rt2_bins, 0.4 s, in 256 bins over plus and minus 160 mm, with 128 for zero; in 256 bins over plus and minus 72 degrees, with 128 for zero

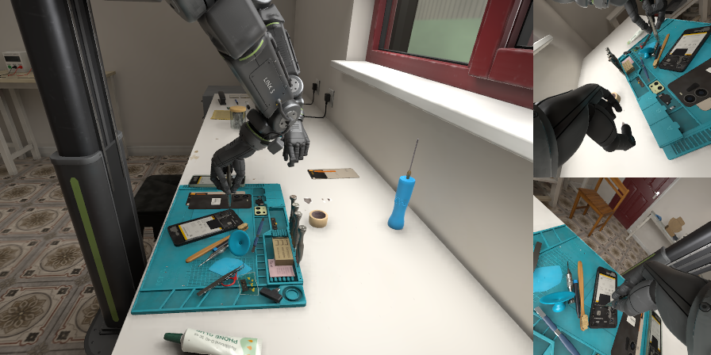R 283 -240 865, -2 4 -100, -100 0 2, 1, tips 12 30 105, 19 40 105, 5 47 106, -8 35 52, -18 33 47. L 434 -70 845, -6 0 -100, -13 99 1, 14, tips 14 -21 91, 14 -59 92, 5 -37 63, -8 -33 55, -18 -33 50. Base. Camera 324 -808 1180, 6 89 -45, 100 -6 2

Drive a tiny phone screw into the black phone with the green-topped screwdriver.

0 139 136 110 128 128 128 255 128 128 128 128 128 128 128 128 128 128 128 128 128 128 128 128 128 128 128 128 128 210 128 128 128 128 128 128 128 128 128 128 128 128 128 128 128 128 128 128
